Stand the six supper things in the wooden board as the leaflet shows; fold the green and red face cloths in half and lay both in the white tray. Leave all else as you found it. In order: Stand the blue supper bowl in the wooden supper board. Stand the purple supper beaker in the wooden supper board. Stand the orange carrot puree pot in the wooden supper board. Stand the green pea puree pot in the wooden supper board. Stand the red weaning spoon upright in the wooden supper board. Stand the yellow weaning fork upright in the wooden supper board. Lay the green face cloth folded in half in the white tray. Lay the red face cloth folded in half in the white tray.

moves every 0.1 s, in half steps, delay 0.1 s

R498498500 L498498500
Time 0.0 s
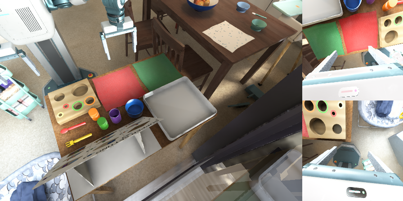C558 R351649369500600500410500456128e279592326 L466639405500600500410500456128e482584487

B501503500
B502509501
B504519502
B506529504
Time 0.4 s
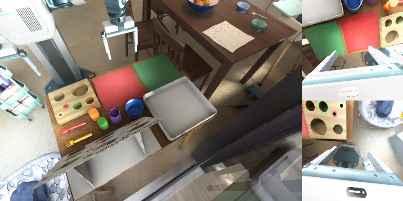C558 R352649369500600500410500456128e280592326 L468638405500600500410500456128e484584488

B509538505
B511545505
B512552506
L498498502 B513557507
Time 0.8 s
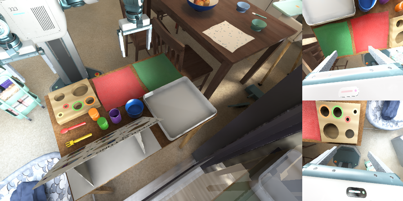C558 R372649374500600500411500455128e298592329 L487639412500600500411500455128e499584493

R499498504 B514562507
B514565507
B515567508
B515568508
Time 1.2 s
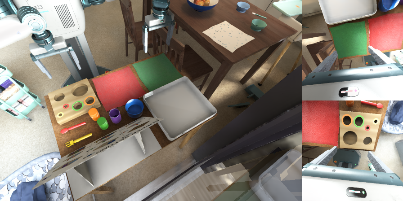C558 R402649382500600500412500453128e327592335 L516639422500600500412500453128e525584504

B515567508
B514564508
B513560507
B512555506
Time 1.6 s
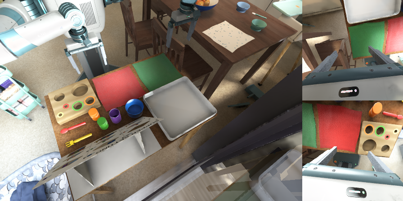C558 R432649391500600500413500451128e359592343 L546639434500600500413500451128e553584516

B511549506
B510541505
B508533504
B506524503
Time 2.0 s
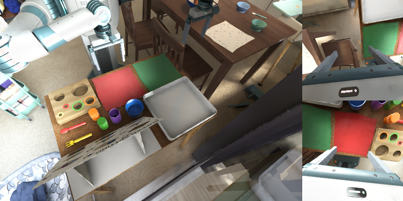C558 R454649398499600500414500449128e383592349 L566639443499600500414500449128e574584525

B503515502
hold
hold
hold
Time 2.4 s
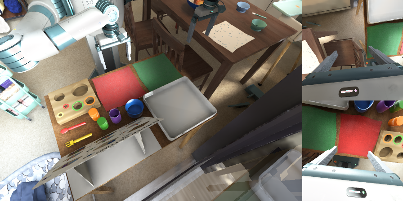C558 R459649400500600500414500449128e390592351 L571639445500600500414500449128e581584528

hold
hold
hold
hold
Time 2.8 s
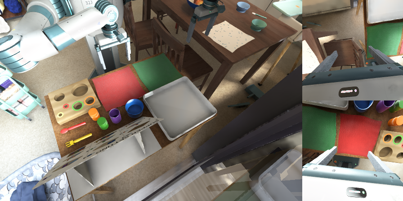C558 R459649399500600500414500449128e391592351 L571639445500600500414500449128e580584528

hold
R507506481500508500494
R518514461500518500500
R532524434500530500500
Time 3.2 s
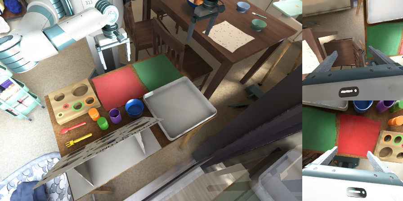C558 R460650398500600500413500451122e391593351 L571639445500600500414500449128e580584528

R540532412500538500500
R547536401500544498500
R548538395498546498500
R549538393498548498500
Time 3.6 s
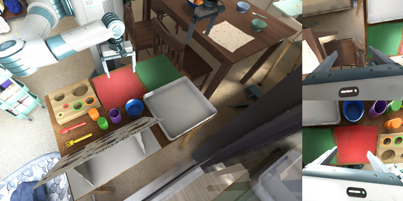C558 R467655384499600501405500470122e390597350 L571639445500600500414500449128e580584528

R549538393498548498500
R551540392498548498500
R551540392498546498500
R550538395498546498500e537516506
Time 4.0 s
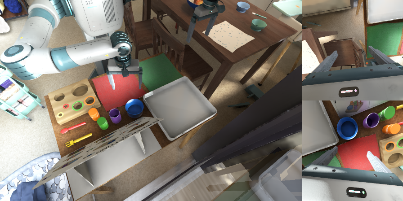C558 R475662366499600501400499497122e392601350 L571639445500600500414500449128e580584528

R547538401498544498500
R536538421498534498500
R526538447498524498500
R514528471
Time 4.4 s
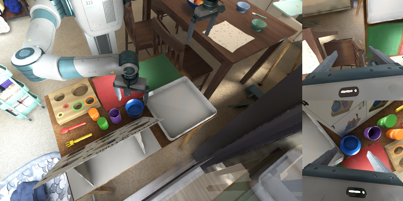C558 R483668351499600501402499520122e397604351 L571639445500600500414500449128e580584528

hold
hold
R498498500498500498500
R498498500
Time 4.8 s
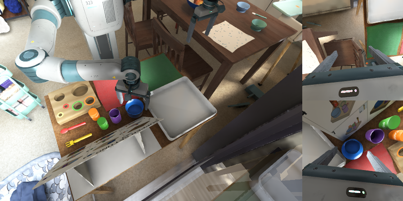C558 R484671349500600500403500524122e399606351 L571639445500600500414500449128e580584528

hold
R498508500
R500524500
R500540500
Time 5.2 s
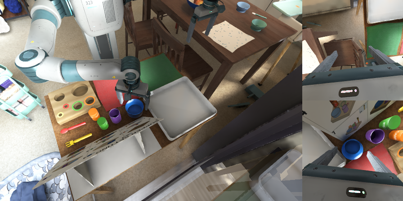C558 R484672348500600500403500524122e399606351 L571639445500600500414500449128e580584528

R500546500
R498538502
R498522502
hold
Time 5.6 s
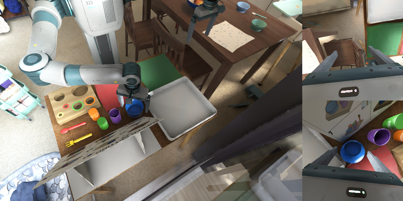C558 R484679348500600500403500524122e399610351 L571639445500600500414500449128e580584528

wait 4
R496498501
R494498501
hold
hold
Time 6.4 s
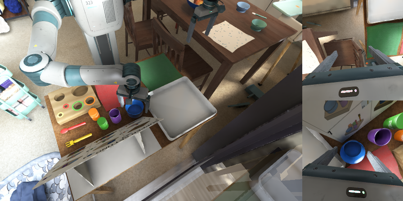C558 R484680348500600500403500524122e399611351 L571639445500600500414500449128e580584528

hold
R498498502500500498465
hold
hold
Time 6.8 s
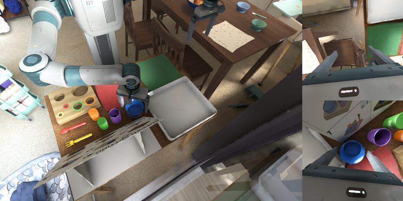C558 R484680349500600500403500524119e399611351 L571639445500600500414500449128e580584528

hold
R498494500
R495474505500500500492
R490452512
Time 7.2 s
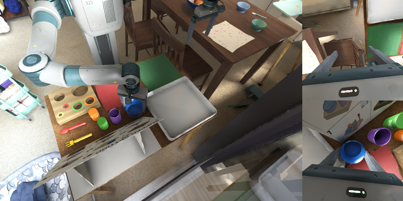C558 R484679349501600500403501524094e398611351 L571639445500600500414500449128e580584528

R479436530
R464432551e473462494
R441442560e458464493
R423456563
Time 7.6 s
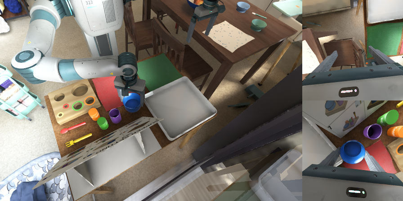C558 R481670354501600499403501524094e396607350 L571639445500600500414500449128e580584529

R400474555
R382484546
R368490538
R363496532
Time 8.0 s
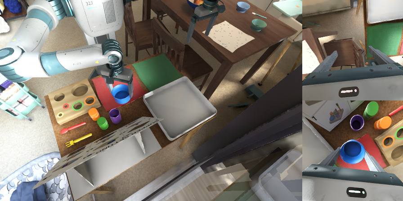C558 R467666362501600499403502524094e383603349 L571639445500600500414500449128e580584528

R363498530
R363500530
R363500530
R363498530e370500523
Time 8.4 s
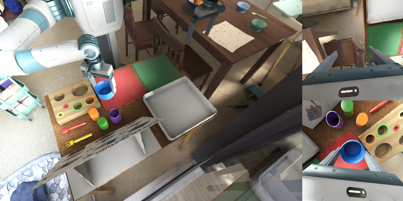C558 R446665367501600499403502524094e362604349 L571639445500600500414500449128e580584528

R363498530e371500531
R363498530e369496540
R367502530
R379506528
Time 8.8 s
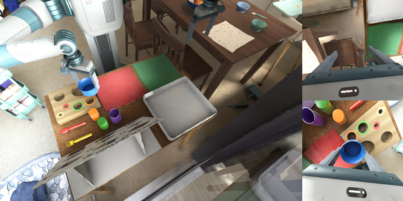C558 R423665372501600499403502524094e340604354 L571639445500600500414500449128e580584528

R408518521
R441530514
R471526507
hold
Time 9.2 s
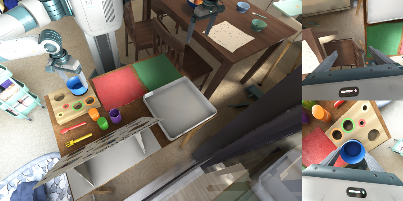C558 R407668375501600499403501524094e323606361 L571638445500600500414500449128e580584528

hold
hold
L498498502
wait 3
R500500502
hold
hold
R500500502
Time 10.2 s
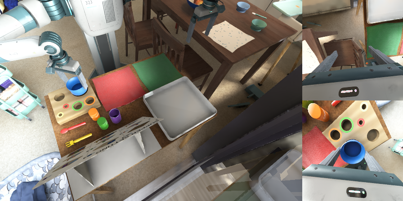C558 R406670376501600500403501524094e322607361 L571639445500600500414500449128e580584528

R500504502
R500508502500502502500
R500512502
R500512500
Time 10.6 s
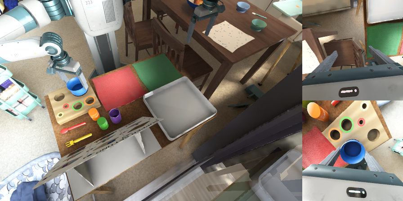C558 R406671376500600500403500524094e322607361 L571639445500600500414500449128e580584528

R500512500
R498512500
R498512502
R498514502
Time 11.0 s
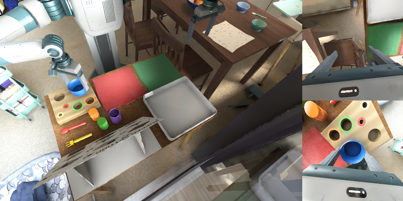C558 R406673376500600500403500525094e323608361 L571639445500600500414500449128e580584528

R498512502
R498512502
R500512500
R498512500
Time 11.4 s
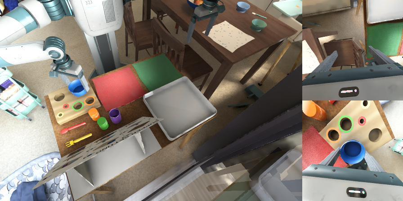C558 R406675376500600500403500525094e323609361 L571639445500600500414500449128e580584528

R498514500
R498510502
R498506502
hold
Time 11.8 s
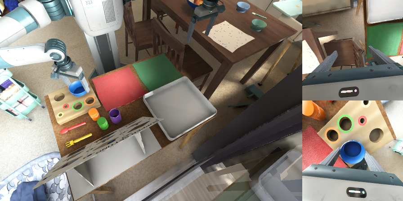C558 R406678376500600500403500525094e323610361 L571639445500600500414500449128e580584528

hold
R500502502500498500513
hold
hold
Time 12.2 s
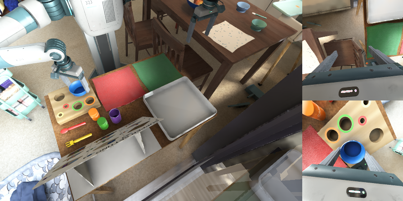C558 R406678376500600500403500524106e322611361 L571639445500600500414500449128e580584528

R498498500500500500500
hold
hold
hold
R500476502
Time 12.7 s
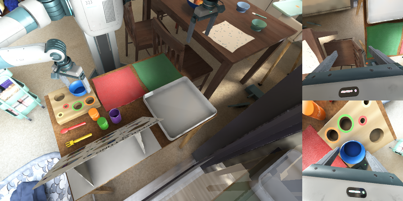C558 R406678376500600500403500524107e323611361 L571639445500600500414500449128e580584528

R500450500
R508422497
R516410489
R542414471500498500500
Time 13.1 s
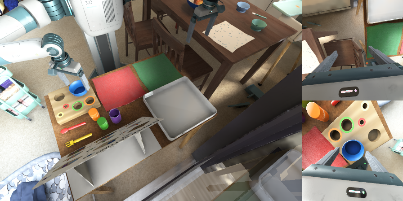C558 R407670375500600500403500524107e323608361 L571639445500600500414500449128e580584528

R567426453500494500500e572458470
R587450437500492500500
R600470427500490500471
R605486424500490500500
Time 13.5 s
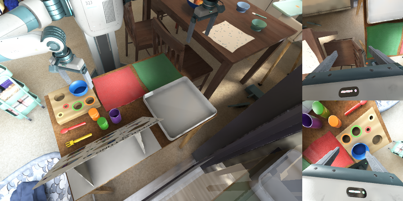C558 R416659369500600500402500522107e332601357 L571639445500600500414500449128e580584528

R607494422498488500500
R607498422498488498500
R607500422498488498500
R607504422498488498500
